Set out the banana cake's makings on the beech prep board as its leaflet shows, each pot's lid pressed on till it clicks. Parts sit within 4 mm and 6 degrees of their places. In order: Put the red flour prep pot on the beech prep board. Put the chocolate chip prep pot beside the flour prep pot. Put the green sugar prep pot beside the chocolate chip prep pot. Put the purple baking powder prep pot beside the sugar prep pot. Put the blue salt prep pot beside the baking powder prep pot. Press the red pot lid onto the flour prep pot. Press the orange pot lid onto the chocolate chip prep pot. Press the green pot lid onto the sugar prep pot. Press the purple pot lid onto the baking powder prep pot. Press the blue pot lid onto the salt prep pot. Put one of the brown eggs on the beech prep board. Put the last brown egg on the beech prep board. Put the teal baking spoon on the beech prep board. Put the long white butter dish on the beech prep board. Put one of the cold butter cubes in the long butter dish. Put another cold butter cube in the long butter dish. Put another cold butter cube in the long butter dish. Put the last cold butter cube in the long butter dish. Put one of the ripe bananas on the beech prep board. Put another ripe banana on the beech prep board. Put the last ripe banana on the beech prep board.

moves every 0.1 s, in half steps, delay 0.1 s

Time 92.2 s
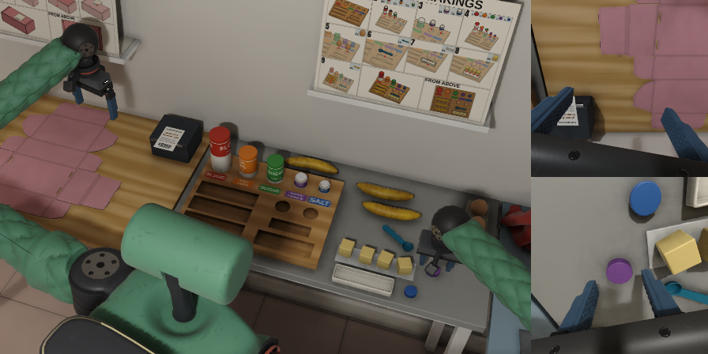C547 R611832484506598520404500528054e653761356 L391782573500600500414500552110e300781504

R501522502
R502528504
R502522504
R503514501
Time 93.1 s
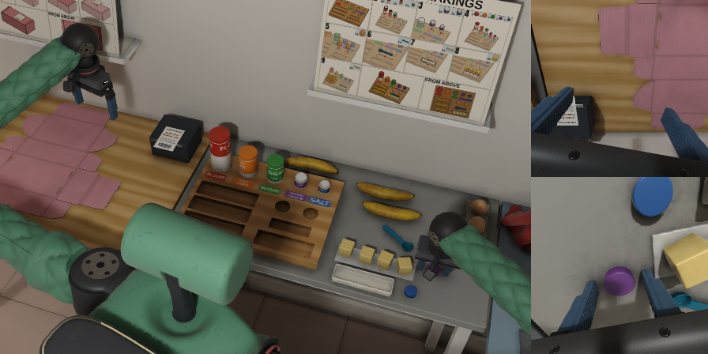C547 R612839485506598520404500528054e654763358 L391782573500600500414500552110e300781504

R499498498500500500460
R499498498500500500460
R501498497500500500490
R501498497500500500490
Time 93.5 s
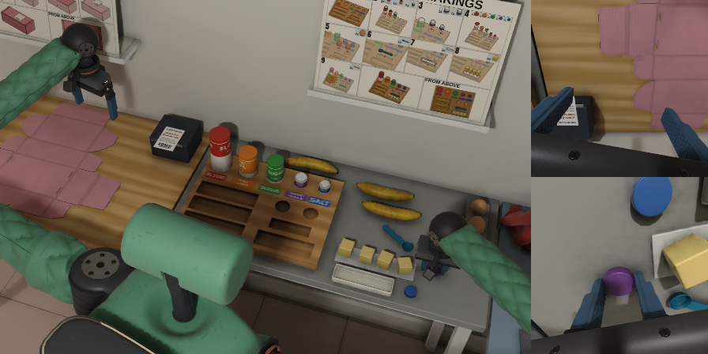C547 R612839485506598519404500528036e654763359 L391782573500600500414500552110e300781504

R501498497500500500490
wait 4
R501488497
R500476500
R492466511e498480523
R481462525e498468541
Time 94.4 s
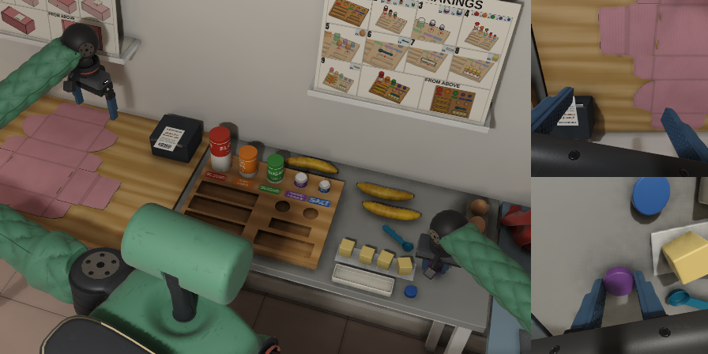C547 R612836485506598519404500528036e654762358 L391782573500600500414500552110e300781504

R466460545e497462568
R452462561500502500500e496460588
R439468572e492458604
R429472574e484454614
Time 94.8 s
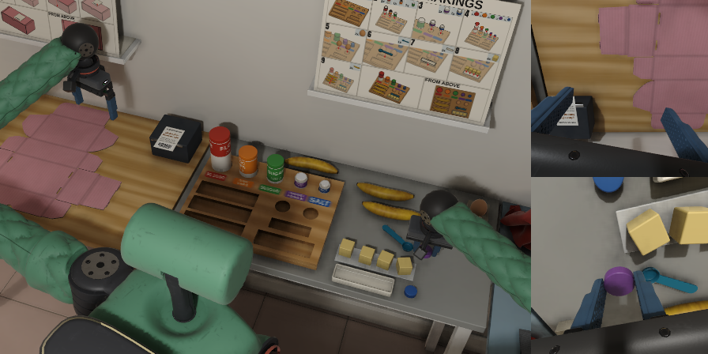C547 R604828495506598519404500529036e653754371 L391782573500600500414500552110e300781504

R421476571e480458614
R417480567e476466611
R415484563e472470611
R411486560e467472611
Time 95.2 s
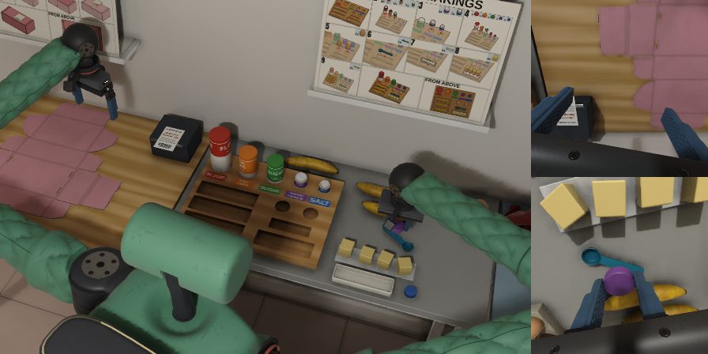C547 R588824511506598519404501530036e648745395 L391782573500600500414500552110e300781504

R413488560503502501500e463476607
R412488562e456480610
R412488562e452482608
R413488564e447484607
